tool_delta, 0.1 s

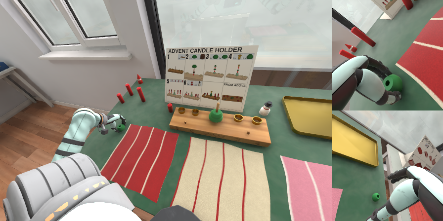R 628 349 21, 0 100 0, 83 0 56, 81, tips 13 -10 103, 18 89 104, 3 90 105. L -327 495 391, 0 100 0, -41 0 -91, 35, tips 13 -15 104, 18 -62 105, 3 -63 105. Base. Head 42 36. Camera 511, -12 72 69, 99 16 0

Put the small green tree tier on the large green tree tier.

R500500500t500500500i500500500 L500500490500500500485t501487498i499509498m500505499 B500500500
